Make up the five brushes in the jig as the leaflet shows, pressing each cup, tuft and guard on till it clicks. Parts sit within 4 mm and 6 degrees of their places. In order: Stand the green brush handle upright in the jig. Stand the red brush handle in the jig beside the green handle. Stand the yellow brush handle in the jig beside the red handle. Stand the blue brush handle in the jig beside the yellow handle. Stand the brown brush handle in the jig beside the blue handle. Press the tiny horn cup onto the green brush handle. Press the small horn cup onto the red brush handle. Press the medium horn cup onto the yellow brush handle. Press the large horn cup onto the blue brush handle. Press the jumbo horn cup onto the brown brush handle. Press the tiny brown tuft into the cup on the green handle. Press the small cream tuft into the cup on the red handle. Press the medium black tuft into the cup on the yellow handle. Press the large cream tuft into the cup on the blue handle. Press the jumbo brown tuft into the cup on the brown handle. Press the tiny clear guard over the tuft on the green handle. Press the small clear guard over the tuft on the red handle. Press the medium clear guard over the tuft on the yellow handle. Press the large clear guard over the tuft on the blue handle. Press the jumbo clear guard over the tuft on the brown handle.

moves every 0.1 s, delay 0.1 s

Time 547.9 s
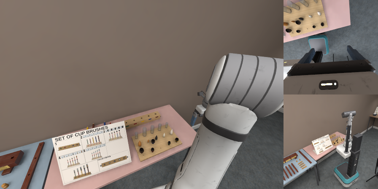C535 R589628362500600501597500523110e544526294

B505519554
B505521554
R502500499500501500500 B506525540
R495500503 B504524534
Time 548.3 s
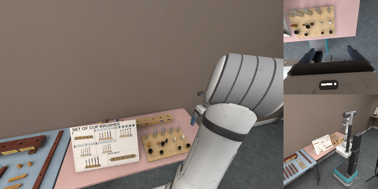C535 R590628361501600500597499522110e546526292

B502523533
B502525527
R498500500 B502525524
B502525519
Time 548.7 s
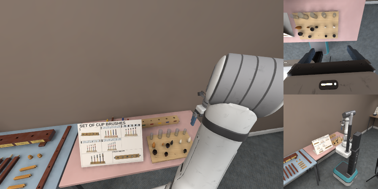C535 R590628361501600500598499522110e546526292

hold
hold
hold
hold
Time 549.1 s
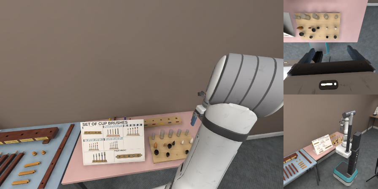C535 R590628361501600500598499522110e546526293

R490504505500493500460 B500500500
R478509512500485500460
R464515519501476500460
R456519525501470501460
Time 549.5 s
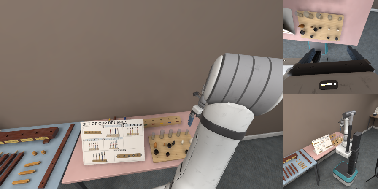C535 R582632365501600501592499540099e544526295

R448523529501466501460
R444524530501464501460
R442524530501463501460
R441524531501463501460
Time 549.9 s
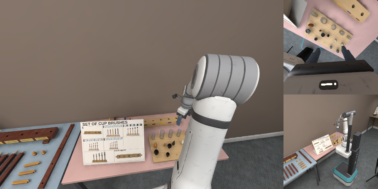C535 R563640375499600501567499574068e541528301

R441525530501462502466
R440526529501462502500
R440525527500462502500
R440525526500462501500
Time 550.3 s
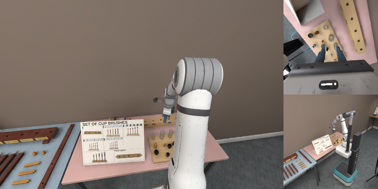C535 R539650387498600501520500598032e535532314

R440524525500462502500
R441524523501462502500
R442523521501462502500
R443523520500462502500
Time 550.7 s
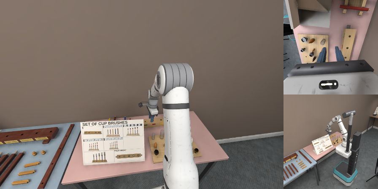C535 R512661398497600498461500592029e523542329

R443523519500462502500
R443523517500462501500
R442522515500462501500
R442522515499462501500
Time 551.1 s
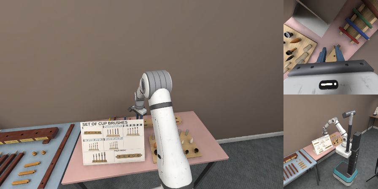C535 R492669404497600496424501565029e513550337

R441524515499462501500
R440524515500463502500
R442523514500468502500
R448523513500473501500
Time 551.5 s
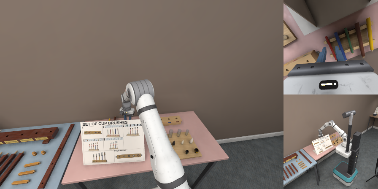C535 R468679409499600493402500518029e499563344

R456525513500480500500
R464525513500486500500
R478522511500493501500
R490517508
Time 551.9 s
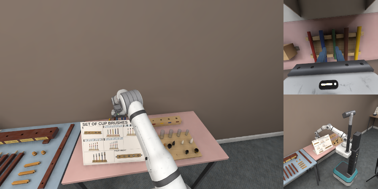C535 R450689415501600493400501491029e487582350

R498509505
hold
hold
hold
hold
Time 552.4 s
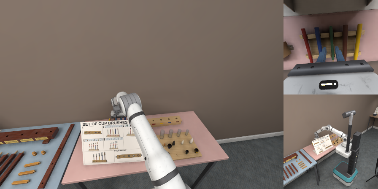C535 R449692416500600493400500491029e486585351

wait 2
R497507506500501500500
R495514511
R495522511500501499500
R498522506
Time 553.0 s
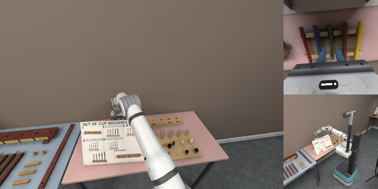C535 R448695419501600493400500492029e485592353

R499517501
R500510500
R500505500
hold
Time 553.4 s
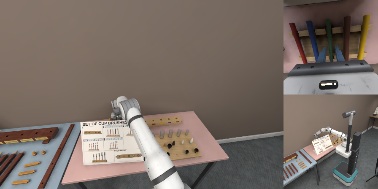C535 R447702420501600493400501492029e484596354

hold
R500499500500500501471
hold
hold
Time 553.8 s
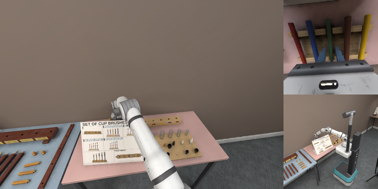C535 R447702420500600493400500492025e485596355

hold
hold
hold
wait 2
R501488498
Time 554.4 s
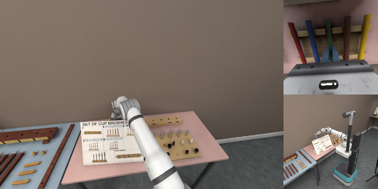C535 R447702420500600493400500492010e485596355

R503475497500501500500
R509467496501504500500
R515470495501510499500
R515478497501521499500
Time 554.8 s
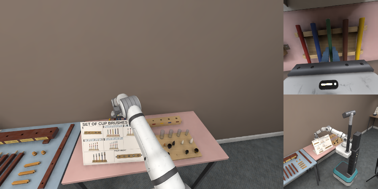C535 R450693419500600494400500496010e487585352

R511486498502531499500
R510492499503536499500
R510492499503537498500
R511492498503538498500
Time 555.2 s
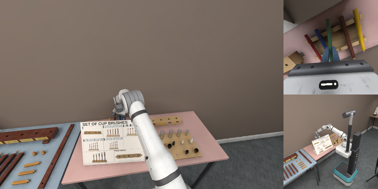C535 R454688418499600497405500532010e490579350

R512492498503538498500
R513492498503538497500
R514492499502538497500
R515492498501537496500
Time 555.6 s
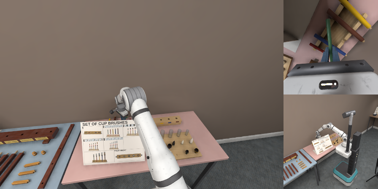C535 R459684418501600501435500576010e492574348

R516492498501537496500
R515493497501538496500
R514494497501538496500
R514493497500538496500
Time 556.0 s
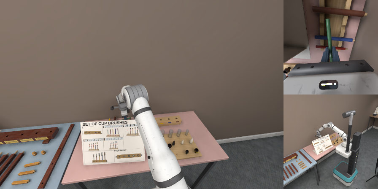C535 R466681417507600501489500599010e494570347

R515493497500538496500
R515494497499538497500
R514494496499537497500
R513494497498537497500
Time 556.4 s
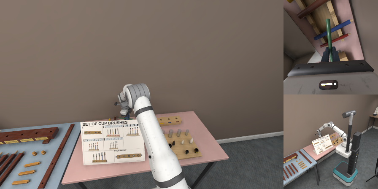C535 R471679416510599496535500594010e496569348

R513494496498538496500
R513495496498538497500
R513495496498538498500
R512495496497538498500
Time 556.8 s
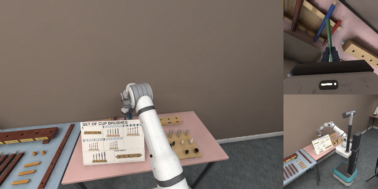C535 R476677414510599489577499563010e499569348

R512495497496538498500
R511495497496537499500
R511495497497537500500
R511495497497537500500
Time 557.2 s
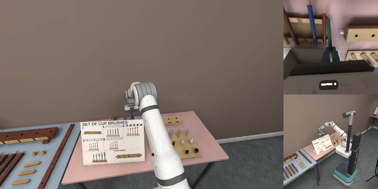C535 R482675413502598479600500509010e505568350

R511495496495537500500
R514494495489534503500
R517492493483530507500
R519491493478527512500
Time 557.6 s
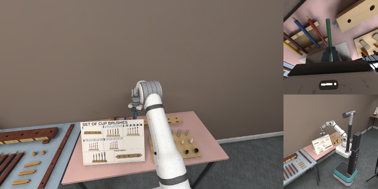C535 R486673411491596473594499465010e510568351

R519490493477526515500
R519491494478526517500
R518490495480526519500
R517491496482526521500
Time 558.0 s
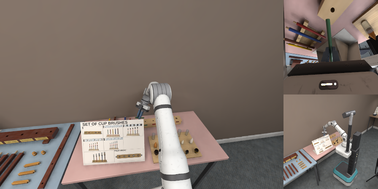C535 R494669408455577454571499430010e527575358

R518491497484526523500
R522491498486526524500
R526490499488526525500
R529491499491526526500
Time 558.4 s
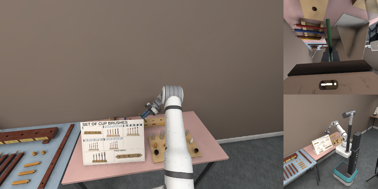C535 R502665407420547464541500409010e543578358

R531492500493525526500
R531495500496522523500
R530498499498517518500
R525503498499510511500
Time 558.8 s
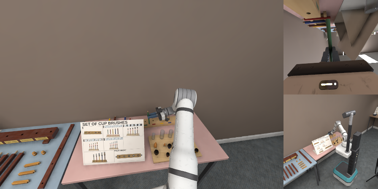C535 R515663407401514491509500400010e558583357

R520506497
R511506498
hold
hold
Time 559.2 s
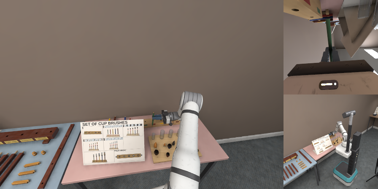C535 R522664407400507497503500400010e562586357

hold
R500500500
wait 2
R491500508
R482500517
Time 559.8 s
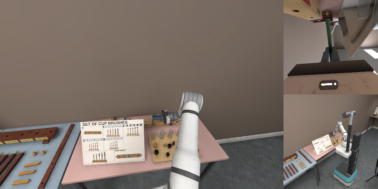C535 R522665407400508496504500400010e562586357

R472501527500500499500
R469502530
R472503527
R478506520
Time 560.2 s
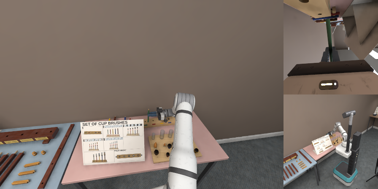C535 R509665418400509496504499400010e553591362

R488507512
R496507504
R500507500
R501507499
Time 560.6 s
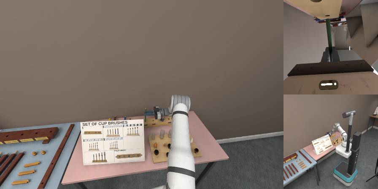C535 R506668422400508496504500400010e551595363

R500507500
R500507500
hold
hold
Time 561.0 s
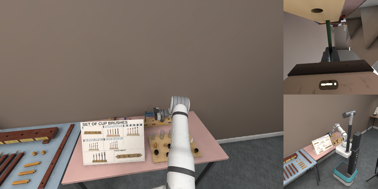C535 R506671421400508496504500400010e552597364

hold
hold
hold
R501506500
R500513500
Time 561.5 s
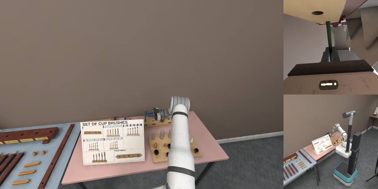C535 R506671421400508496504499400010e552597364

R500518500
R500518499
R500515499
R500513500
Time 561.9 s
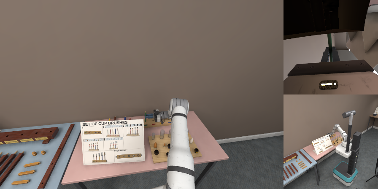C535 R506678421400508496504500400010e552603365

R500509500
R500506500
hold
R500502500501500500511
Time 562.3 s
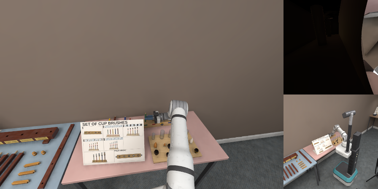C535 R506681422400508496504500400010e552605366

hold
R500502500500500499500
hold
hold
